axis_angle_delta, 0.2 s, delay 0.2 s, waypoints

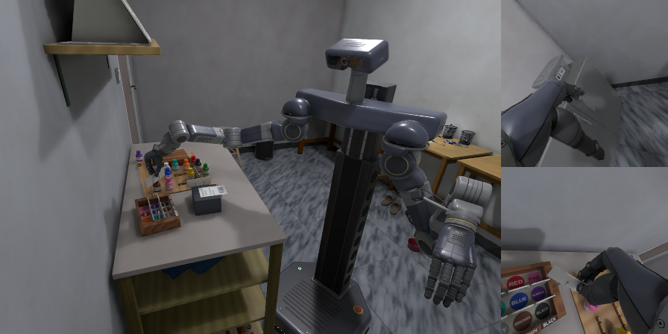R 554 -555 146, 3 -6 -100, 43 -90 7, 0, tips 15 40 123, 24 51 126, 6 52 125, -10 42 56, -22 42 51. L 341 419 172, 20 4 -98, -96 -17 -20, 96, tips 15 12 123, 21 -106 124, 4 -106 125, -13 -107 122, -28 -104 102. Base. Camera 975 439 680, -63 -64 -44, -72 69 3

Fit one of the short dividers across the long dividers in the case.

right position: 4.2 8.3 -1.1; rotation: 0.00 0.00 -1.00 27.5; thumb: 0.6 3.8 -2.3; index: -0.6 -2.1 -1.0; middle: -0.1 -1.8 -1.2; ring: 0.0 0.0 0.0; little: 0.0 0.0 0.0
left position: 0.0 0.0 0.0; rotation: -0.87 -0.47 -0.14 0.1
base: 0.0 -0.1 0.0
